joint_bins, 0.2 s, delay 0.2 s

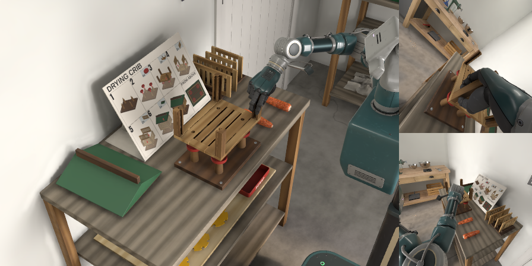R joints 77 57 -70 118 110 -53 -40, 453 -34 1002, 17 26 -95, -2 97 26, 18, tips 16 30 124, 25 63 126, 5 63 126, -10 43 56, -20 38 53. Torso joints 644. Base. Camera -125 1113 2063, 43 -60 -68, -82 -57 -2

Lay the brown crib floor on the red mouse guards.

126 127 128 127 130 128 125 10 128 128 128 128 128 128 128 128 128 128 128 128 128 128 128 128 128 128 128
